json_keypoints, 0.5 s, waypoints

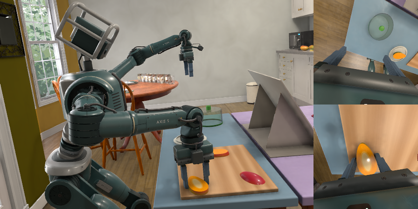R 359 -424 786, 0 0 -100, 100 9 0, 55. L 522 343 1040, 0 0 -100, 0 -100 0, 110. Base. Camera 207 -1222 1199, 7 98 -19, 99 -10 -11
{"right": {"points": [359.1, -424.4, 905.7, 322.1, -427.5, 785.6, 396.7, -420.5, 785.8]}, "left": {"points": [521.8, 343.8, 1159.7, 521.8, 278.3, 1040.0, 521.9, 408.3, 1039.4]}, "base": [0.0, 0.0, 0.000]}

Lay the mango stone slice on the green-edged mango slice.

{"right": {"points": [359.7, -421.5, 921.7, 323.7, -423.8, 801.6, 396.3, -418.3, 801.8]}, "base": [-0.2, 0.1, 0.000]}
